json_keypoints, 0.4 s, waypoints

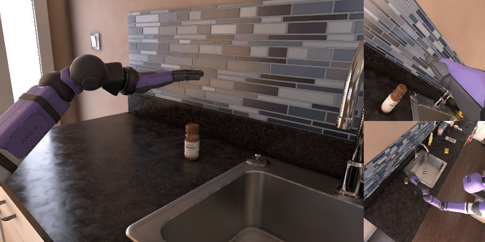R 689 16 182, 59 -17 -79, 75 -23 62, 26, tips 56 104 74, 27 141 92, 5 150 97, -17 142 92, -40 120 81. Camera 190 -484 341, 70 66 -28, 69 -72 2
{"arm": {"points": [618.2, 36.7, 276.6, 671.9, 21.6, 167.8, 706.8, 11.1, 196.3], "thumb": [55.9, 104.1, 74.0], "index": [27.2, 140.8, 91.6], "middle": [4.8, 149.8, 96.9], "ring": [-17.5, 142.4, 91.7], "little": [-39.6, 119.8, 81.5]}}

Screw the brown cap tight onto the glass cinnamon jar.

{"done": true}
